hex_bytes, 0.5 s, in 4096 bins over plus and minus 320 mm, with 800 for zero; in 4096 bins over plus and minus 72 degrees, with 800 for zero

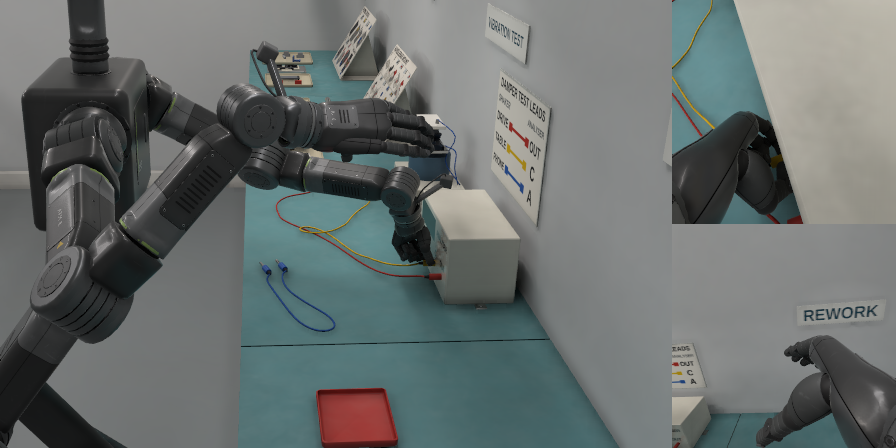R 76 339 1147, 42 61 67, 90 -39 -21, 96, tips 15 -12 123, 21 106 124, 4 106 125, -13 107 122, -28 104 102. L 227 788 1714, 41 87 -27, 12 -34 -93, 1, tips 15 -36 104, 19 -58 108, 7 -46 63, -10 -43 56, -22 -42 51. Base. Camera 823, 1 37 93, 100 -2 0

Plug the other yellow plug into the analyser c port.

7FC8088078008008000008008008008008008008008008008008008008008008007E27E97F9800800800FF480981380B7F97EA80D8008008008008008007FD7FA7F98027FF7FF
